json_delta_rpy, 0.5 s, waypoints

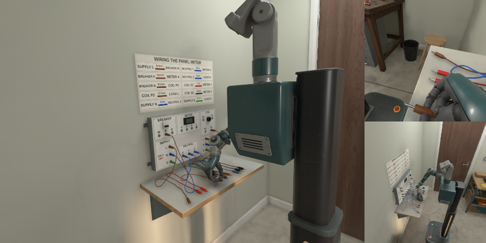R 337 -111 20, -50 2 -87, 7 100 -1, 0, tips 17 35 106, 19 56 107, 6 43 69, -10 40 61, -21 40 55. Base. Camera -235 580 474, 76 -63 -15, -64 -76 -6

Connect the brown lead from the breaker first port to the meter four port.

{"arm": {"position": {"x": 5.5, "y": 2.2, "z": 52.1}, "rotation": {"roll": -11.4, "pitch": -5.2, "yaw": 22.2}, "thumb": {"thumb_x": 3.0, "thumb_y": 18.9, "thumb_z": -11.3}, "index": {"index_x": 4.4, "index_y": -18.0, "index_z": -12.4}, "middle": {"middle_x": 0.0, "middle_y": 0.0, "middle_z": -4.9}, "ring": {"ring_x": 0.0, "ring_y": 0.9, "ring_z": -3.9}, "little": {"little_x": -0.3, "little_y": 0.8, "little_z": -3.2}}, "base": {"forward": 0.0, "left": -0.1, "turn_left": 0.0}}
